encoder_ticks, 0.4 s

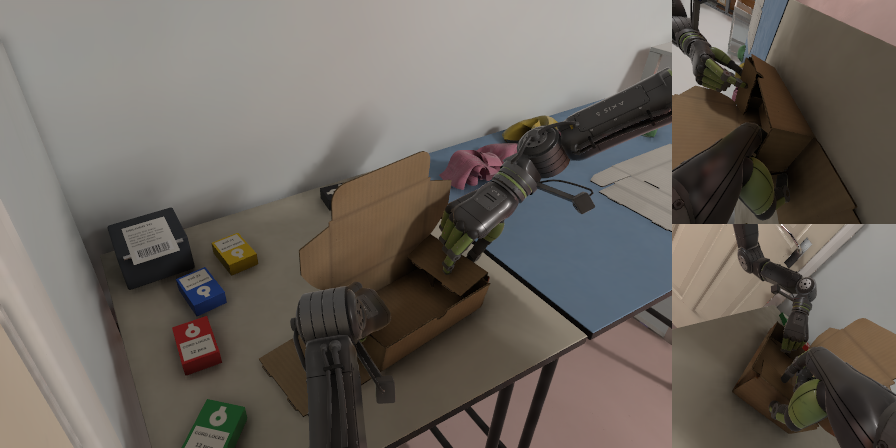R joints 108 22 -137 83 12 33 70, 514 -8 61, 14 29 -95, -9 96 28, 17, tips 17 26 124, 15 72 125, 7 44 70, -10 41 62, -21 39 56. L joints 31 38 -25 101 63 -69 -63, 529 199 1, 49 9 -87, -14 99 2, 0, tips 10 -33 109, 20 -45 105, 7 -46 63, -10 -43 53, -22 -42 50. Torso joints 286. Base. Camera 70 495 616, 69 -42 -59, -54 -84 -3
3282,2296,495,2988,2180,2426,2841,17,17,26,124,15,72,125,7,44,70,-10,41,62,-21,39,56,2399,2484,1760,3200,2768,1266,1326,0,10,-33,109,20,-45,105,7,-46,63,-10,-43,53,-22,-42,50,286,0,0,2048

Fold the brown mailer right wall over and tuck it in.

3324,2207,440,2981,2065,2380,3010,8,16,30,124,16,67,124,7,44,70,-10,41,62,-21,39,56,2397,2474,1755,3160,2790,1264,1310,0,20,-55,94,23,-34,96,6,-45,63,-10,-43,55,-21,-41,51,284,0,0,2048
